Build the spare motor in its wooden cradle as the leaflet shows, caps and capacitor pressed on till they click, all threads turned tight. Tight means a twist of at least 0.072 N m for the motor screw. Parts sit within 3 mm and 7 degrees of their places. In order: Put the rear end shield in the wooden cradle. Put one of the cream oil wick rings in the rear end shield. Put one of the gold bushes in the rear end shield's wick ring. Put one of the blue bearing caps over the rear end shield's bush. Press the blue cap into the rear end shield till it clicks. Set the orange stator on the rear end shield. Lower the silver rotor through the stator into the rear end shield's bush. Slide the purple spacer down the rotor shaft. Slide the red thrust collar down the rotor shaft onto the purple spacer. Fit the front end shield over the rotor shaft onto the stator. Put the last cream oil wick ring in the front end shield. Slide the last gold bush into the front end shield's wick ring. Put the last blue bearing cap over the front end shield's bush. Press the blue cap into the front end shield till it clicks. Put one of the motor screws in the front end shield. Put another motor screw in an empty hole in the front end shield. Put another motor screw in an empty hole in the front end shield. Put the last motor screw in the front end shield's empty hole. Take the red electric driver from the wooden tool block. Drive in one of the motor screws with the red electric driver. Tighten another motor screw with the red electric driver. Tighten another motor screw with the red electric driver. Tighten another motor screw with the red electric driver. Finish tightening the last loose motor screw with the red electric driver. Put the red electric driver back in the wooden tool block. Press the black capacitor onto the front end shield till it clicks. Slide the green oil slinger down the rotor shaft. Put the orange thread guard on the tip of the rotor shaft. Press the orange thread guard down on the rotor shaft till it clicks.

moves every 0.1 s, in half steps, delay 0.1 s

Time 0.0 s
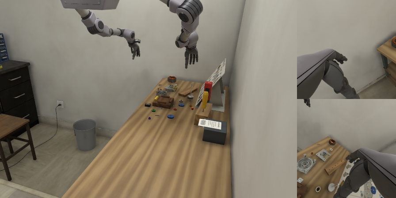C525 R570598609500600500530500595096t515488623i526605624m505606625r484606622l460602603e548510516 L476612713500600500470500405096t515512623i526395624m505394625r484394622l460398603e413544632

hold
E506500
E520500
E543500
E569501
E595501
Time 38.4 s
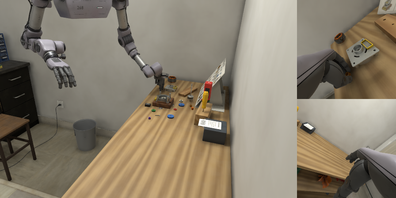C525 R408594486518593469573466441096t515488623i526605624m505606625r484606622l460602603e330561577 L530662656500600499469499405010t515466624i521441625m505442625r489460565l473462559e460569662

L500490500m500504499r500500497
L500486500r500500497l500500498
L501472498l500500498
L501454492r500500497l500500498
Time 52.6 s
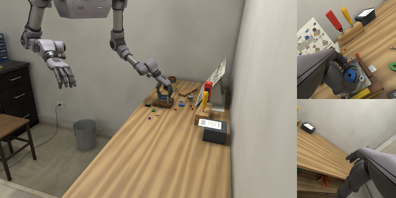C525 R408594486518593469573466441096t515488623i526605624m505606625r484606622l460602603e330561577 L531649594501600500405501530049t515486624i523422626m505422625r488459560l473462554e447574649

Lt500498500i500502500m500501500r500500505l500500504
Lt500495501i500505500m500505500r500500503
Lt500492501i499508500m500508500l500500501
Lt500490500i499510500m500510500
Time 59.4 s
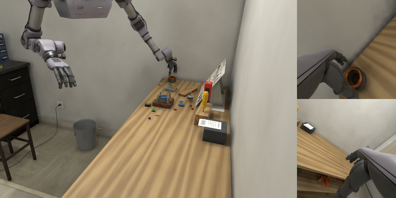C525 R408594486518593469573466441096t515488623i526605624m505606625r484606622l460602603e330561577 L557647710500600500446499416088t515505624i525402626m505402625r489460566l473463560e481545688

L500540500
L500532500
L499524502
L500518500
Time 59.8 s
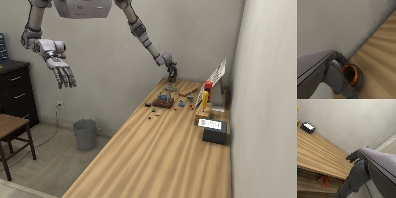C525 R408594486518593469573466441096t515488623i526605624m505606625r484606622l460602603e330561577 L557655710500600500446500416088t515505624i525402626m505402625r489460566l473462560e482554678

L500510500
hold
hold
hold
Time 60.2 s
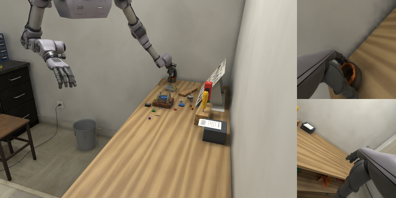C525 R408594486518593469573466441096t515488623i526605624m505606625r484606622l460602603e330561577 L557657710500600500446500416088t515505624i525402626m505402625r489460566l473463560e483556675

Lt500497500i500503500m500503500
Lt500493500i499506500m500507500
Lt500490500i499509500m500510500
Lt500489500i499510500m500511500
Lt500494500i499510500m500502500
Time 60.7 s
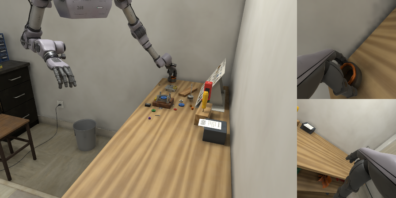C525 R408594486518593469573466441096t515488623i526605624m505606625r484606622l460602603e330561577 L557657710500600500446500416073t515497624i524410626m505410625r489460566l473463560e483556675

Lt500486500i500504500m500506499r500500499l500500499
Lt501470498i499511500m500514498r500500497l500500497
Lt503457493i499518499m500520496
L500498500i499519500r500500497l500500497
L500496500t503458492i498521499m500523496r500500497l500500498
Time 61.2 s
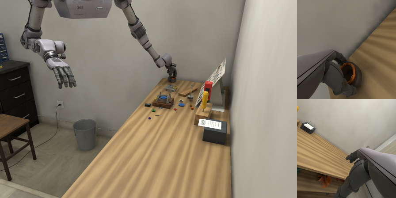C525 R408594486518593469573466441096t515488623i526605624m505606625r484606622l460602603e330561577 L557657710500600500446500416070t515495625i524410625m505410625r489460563l473462557e483556675

L502490501l500500498
L501482503r500500497l500500498
L502468501503504499500
L501450496503508499500r500499497l500499498
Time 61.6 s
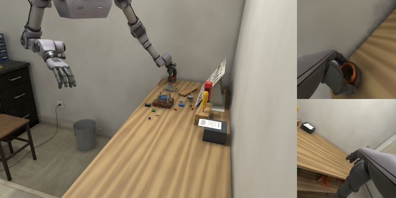C525 R408594486518593469573466441096t515488623i526605624m505606625r484606622l460602603e330561577 L557655710500600500445500416070t514494625i524410626m505410625r489460559l473462554e481553679

L497440473500516500500
L489448441497524501500
L481464410497530501500t504459492r500499498l500499498
L475478391500532500500
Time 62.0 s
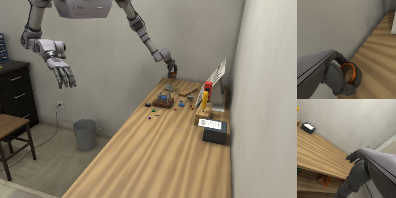C525 R408594486518593469573466441096t515488623i526605624m505606625r484606622l460602603e330561577 L555646702500600500436500423070t514494625i524410626m505410625r488459557l473462553e478544689

L476482389500534500500
L476484389500534500500
L478484390499534502500
L478484390497534501500
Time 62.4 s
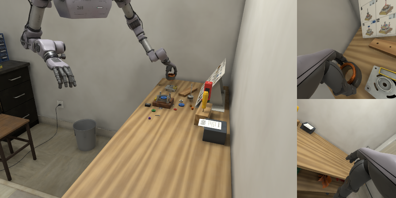C525 R408594486518593469573466441096t515488623i526605624m505606625r484606622l460602603e330561577 L549642677500600501418501443070t514494625i524410626m505410625r488458556l472461551e472543692

L478484390498534499500
L477484392498534499500
L478484390500534500500
L479482393500534500500
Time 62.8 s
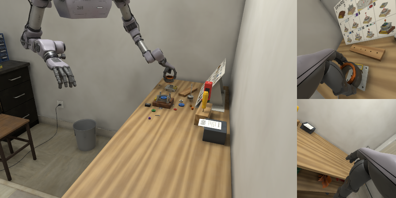C525 R408594486518593469573466441096t515488623i526605624m505606625r484606622l460602603e330561577 L544639654500600501406501465070t514494625i524410626m505410625r488458556l472461551e465549689

L477482392500534500500
L476484389499534502500
L478484390497532501500
L480482391498532499500
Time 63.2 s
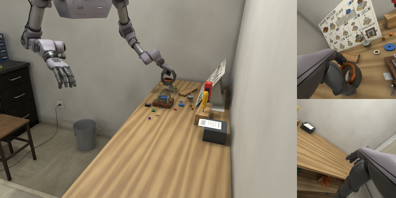C525 R408594486518593469573466441096t515488623i526605624m505606625r484606622l460602603e330561577 L540637635500600501401500485070t514494625i524410626m505410625r488458556l472461551e459556682

L478482390498534499500
L476482389500534500500
L476484396500532500500
L480484401500530500500
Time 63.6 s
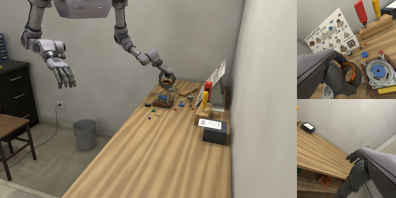C525 R408594486518593469573466441096t515488623i526605624m505606625r484606622l460602603e330561577 L535634612501600501400501508070t514494625i524410626m505410625r488458556l472461551e452566669

L483490417499526502500
L488498434499522502500
L491510454498518499500t505459492r500499500l500499500
L495518473498512499500
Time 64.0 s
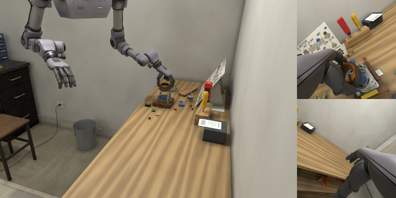C525 R408594486518593469573466441096t515488623i526605624m505606625r484606622l460602603e330561577 L532634595500600501404500527070t515494625i524410626m505410625r488458556l472461551e446572653

L497518490500508500500
hold
hold
L502496501
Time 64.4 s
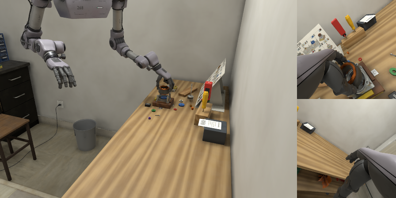C525 R408594486518593469573466441096t515488623i526605624m505606625r484606622l460602603e330561577 L531637594500600501405500531070t516495625i524410626m505410625r488457556l472460551e446573652

hold
L502504501
L503514503497500501500
L503520503
L501518503
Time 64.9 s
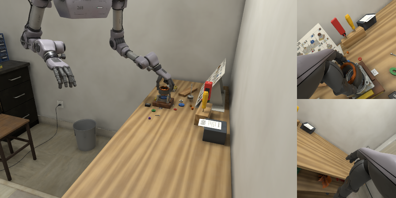C525 R408594486518593469573466441096t515488623i526605624m505606625r484606622l460602603e330561577 L531638594500600500405500531070t516495625i524410626m505410625r488457556l472460551e446573652

L501516498
L500518500t502459492
L502518501
L500514500
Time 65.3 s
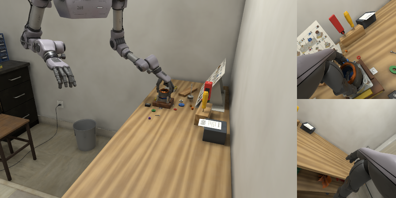C525 R408594486518593469573466441096t515488623i526605624m505606625r484606622l460602603e330561577 L531643594500600499405500531070t516495625i524410626m505410625r488457556l472460551e447573651

L500510500
L500504500
L502502501
L503502499
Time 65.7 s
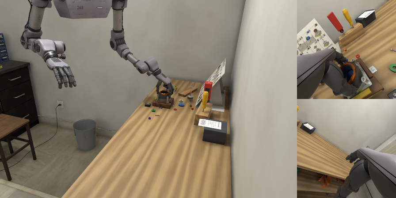C525 R408594486518593469573466441096t515488623i526605624m505606625r484606622l460602603e330561577 L531646594500600499405500531070t515495625i524410626m505410625r488457556l472460551e447573650

L501502498
L500500500
L502500501
hold
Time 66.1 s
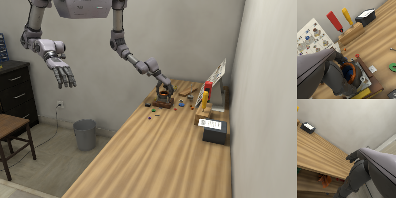C525 R408594486518593469573466441096t515488623i526605624m505606625r484606622l460602603e330561577 L531647594500600499405500531070t515495625i524410626m505410625r488457556l472460551e447574650

hold
L500496500
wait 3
L502498501t502464494i499518499m500520497
L502502501500502500500t501485499i500508500m500508499
Lt500501500i500499500m500500501
Lm500499500
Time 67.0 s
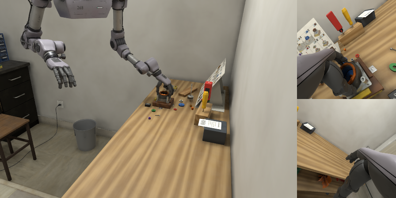C525 R408594486518593469573466441096t515488623i526605624m505606625r484606622l460602603e330561577 L532647594500600499405500531071t515496624i524410626m505410625r488457556l472460551e447574650

Lm500499500
Lt500499500i500499500m500499499
Lt500501500i500497500m500498500
Lt500506500i501493500m500494500r500501502l500501502
Lt500507500m500494500r500501505l500501504
L500498500t500504500i500497500m500497500r500501505l501502505
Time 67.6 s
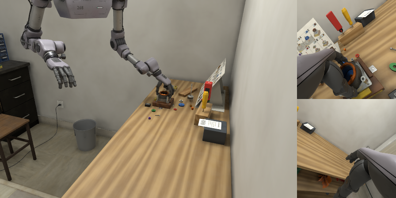C525 R408594486518593469573466441096t515488623i526605624m505606625r484606622l460602603e330561577 L532647594500600500405500531085t515503624i525402626m505403625r488458558l472461553e447574650

L498484499i500501500r500501506l500502505
L500468500t500499500i500502500m500501500r500501505l500501504
L500462500r500501504l500500503
L500464500t500499500
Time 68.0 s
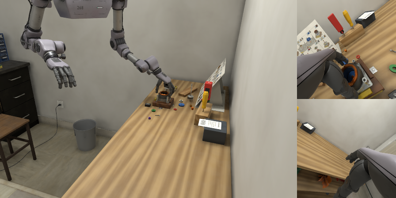C525 R408594486518593469573466441096t515488623i526605624m505606625r484606622l460602603e330561577 L532642594500600499405500531085t515503624i525404626m505403625r489459565l473462559e447573651

L500478500
Lr500500501
hold
hold
Lm500501500
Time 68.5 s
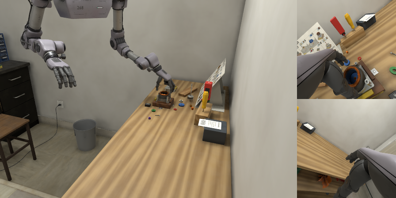C525 R408594486518593469573466441096t515488623i526605624m505606625r484606622l460602603e330561577 L531639594500600500405500531084t515503624i525404626m505403625r489460566l473462559e447573652

Lt500502500i500497500m500514498
Lt500506500i500494500m500540482
Lt500508499i501493499m500546464
Lt500507499i500495499m500535454
hold
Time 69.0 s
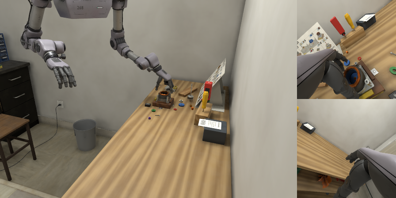C525 R408594486518593469573466441096t515488623i526605624m505606625r484606622l460602603e330561577 L532639594500600500405500531074t515509624i526398625m505442607r489460566l473462559e447573652

Lm500504485
hold
hold
L508482503501494498500t500492502i499503501m500500499
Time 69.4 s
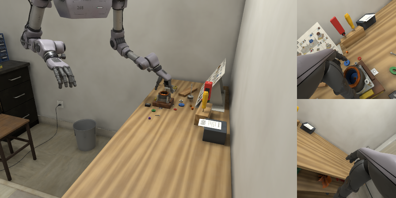C525 R408594486518593469573466441096t515488623i526605624m505606625r484606622l460602603e330561577 L532639594500600500405500531071t515512623i526395625m505457575r489460566l473462559e447573652

L519466507501488498500t500488501i499507501
L546462514501482496500t500486501i499510501
L570468523499476496500t500488496i499510500
L587474529499472496500t500489491i499509498
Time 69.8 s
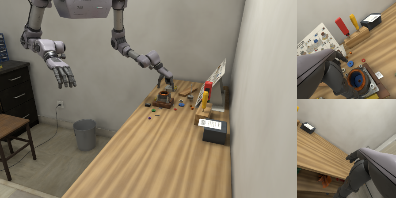C525 R408594486518593469573466441096t515488623i526605624m505606625r484606622l460602603e330561577 L536634596501600500403501524056t515501624i525403626m505457574r489460566l473462559e450573653

L595474532500470494500t500490487i499510493
L600476534502470494500t500490488i499510489
L599476533502470494500t500490492i499509486
L589478530499472496500t500490496i499509490
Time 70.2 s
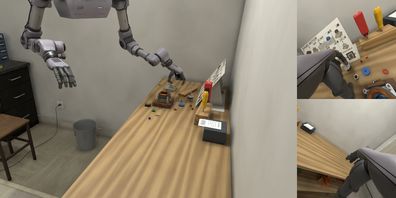C525 R408594486518593469573466441096t515488623i526605624m505606625r484606622l460602603e330561577 L558628603505600500400505501032t515485611i524419617m505457574r489460566l473462559e469571654

L582480527499474496500t500492499i499509495
L570486525501478496500i499510499
L555492520501484496500
L536506513501488496500i499505500
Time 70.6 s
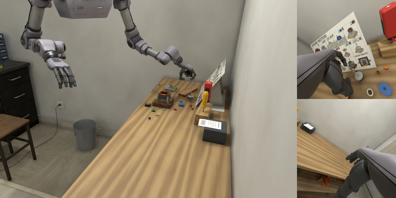C525 R409594486518593469573466441096t515488623i526605624m505606625r484606622l460602603e330561577 L572625608507600501401507486018t515476608i523429609m505457574r489460566l473462559e478569652

L521516507501490498500i499504500
L508514501t500499500
Lt500498500
Lt501499499i500502499
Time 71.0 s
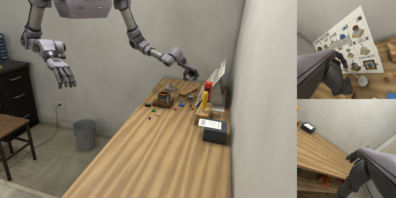C525 R408594486518593469573466441096t515488623i526605624m505606625r484606622l460602603e330561577 L578627610508600502403508479013t515474609i522436610m505457574r489460566l473462559e482569649

Lt501492497i499508496m500500498r500500498l500500499
L500502500t500499500i500499500m500500501r500501500l500500501
L504514499m500500501
L508526496m500500501r500500501l500500501
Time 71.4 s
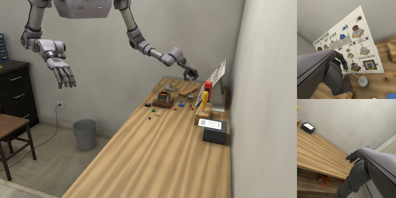C525 R408594486518593469573466441096t515488623i526605624m505606625r484606622l460602603e330561577 L578627610508600502403508479006t516469607i522440607m505457573r489460565l473462559e482569649

L510538495
L510544497499500497500
L507544498
L504540499
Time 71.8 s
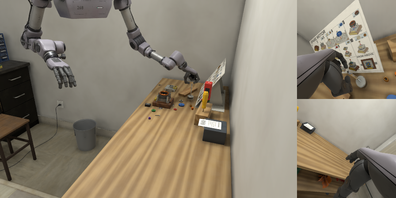C525 R408594486518593469573466441096t515488623i526605624m505606625r484606622l460602603e330561577 L580634609509600502403509479011t515472608i523435609m505457574r489460566l473462560e483570644

L504532501
L502526501500500500500
L502520501
L502516501
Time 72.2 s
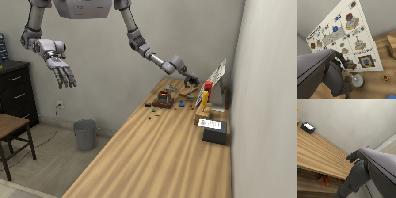C525 R408594486518593469573466441096t515488623i526605624m505606625r484606622l460602603e330561577 L580641609509600502403509479011t515472608i523435609m505457574r489460566l473462560e483571641

L502508501
hold
hold
Lt500495500i500503500
Lt500494500i500505500
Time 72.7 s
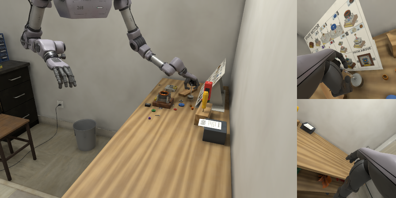C525 R408594486518593469573466441096t515488623i526605624m505606625r484606622l460602603e330561577 L581643609509600502403509479011t515472608i523435609m505457574r489460566l473462560e484571639

hold
Li500505500
Li500505500
Lt500498500i500505500
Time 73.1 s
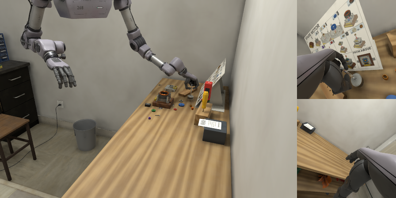C525 R408594486518593469573466441096t515488623i526605624m505606625r484606622l460602603e330561577 L581643609509600502403509479002t515466608i522441609m505457574r489460566l473462560e483571639

Lt500497500i500505500
Lt500496500i500505500
Lt500500499i500501500
Lt501498498i500502498m500500499r500500499l500500499
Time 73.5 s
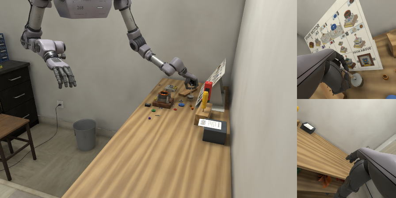C525 R408594486518593469573466441096t515488623i526605624m505606625r484606622l460602603e330561577 L581643609509600502403509479000t515465609i521446610m505457574r489460566l473462560e483571639

Lt501495497i500505496m500500497r500500497l500500497
Lt501493497i499506496
Lm500500497r500500497l500500497
L500496500t501493497i499506497m500500497r500500497l500500498
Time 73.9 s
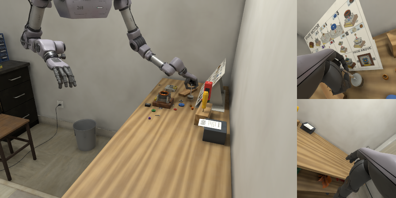C525 R408594486518593469573466441096t515488623i526605624m505606625r484606622l460602603e330561577 L581643609509600502403509479000t515464608i521447609m505456572r489460564l473462558e483571639

L500490500m500500497l500500498
L502484501t502492497m500500497r500500497l500500498
L501468498i500507496m500500497l500500498
L496450499m500500497r500499497l500499498
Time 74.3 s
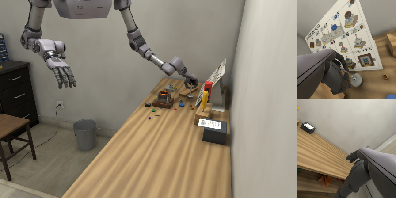C525 R408594486518593469573466441096t515488623i526605624m505606625r484606622l460602603e330561577 L581641609509600502403509479000t515464608i521447609m505456568r489460560l473462555e483571641

L491428497
L487410495m500500497r500499498l500499498
L483400494500502500500
L479404493502504501500m500499498r500499499l500499498
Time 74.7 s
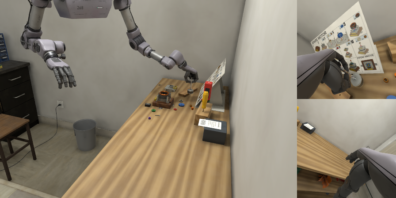C525 R408594486518593469573466441096t515488623i526605624m505606625r484606622l460602603e330561577 L579629609509600502403509479000t515464608i521447609m505456565r488459557l473461553e482570647

L466434488501514503500
L451474478502526505500
L435504475502534507500
L429514472500538506500
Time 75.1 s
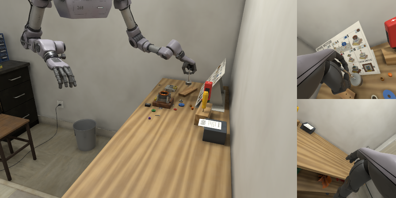C525 R408594486518593469573466441096t515488623i526605624m505606625r484606622l460602603e330561577 L570615606508600502401508491000t515463608i521447610m505455563r488458557l472460551e477568656

L428510474501538504500
L428506476499538504500
L425502477499538502500
L423496479497540501500
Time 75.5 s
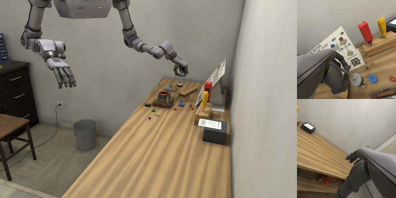C525 R408594486518593469573466441096t515488623i526605624m505606625r484606622l460602603e330561577 L557617601506600501401505514000t515464608i521447609m505455563r488458557l472460551e470569660

L422492481498538499500
L424488481496538499500
L429490485496534499500
L443494488497530497500
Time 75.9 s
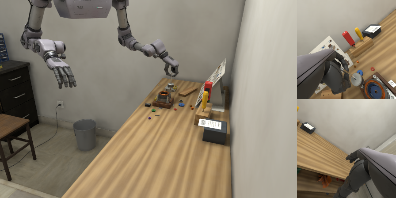C525 R408594486518593469573466441096t515488623i526605624m505606625r484606622l460602603e330561577 L541616597506600498409506541000t515463608i521447609m505455563r488458557l472460551e458567666

L458512491497520497500
L480536495
L494550500
L502542501
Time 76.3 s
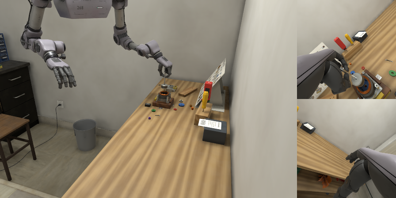C525 R408594486518593469573466441096t515488623i526605624m505606625r484606622l460602603e330561577 L532619595508600496416509554000t515464608i521447609m505455563r488458557l472460551e450567667

L502526501
L502510501500502500500
L501500498
hold
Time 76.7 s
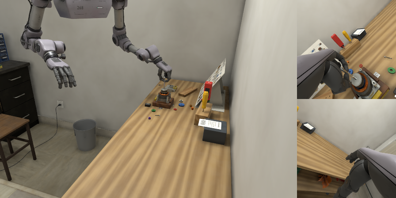C525 R408594486518593469573466441096t515488623i526605624m505606625r484606622l460602603e330561577 L532625595508600496417509554000t515464609i521447609m505455563r488458557l472460551e449568665

hold
hold
hold
L499498502
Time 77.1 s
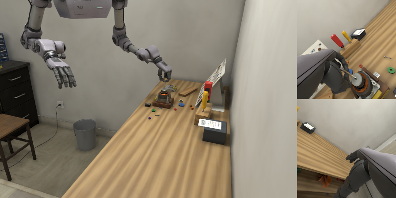C525 R408594486518593469573466441096t515488623i526605624m505606625r484606622l460602603e330561577 L532626595508600496417509554000t515464609i521447609m505455563r488458557l472460551e449568665

hold
hold
L500502500
L500504500
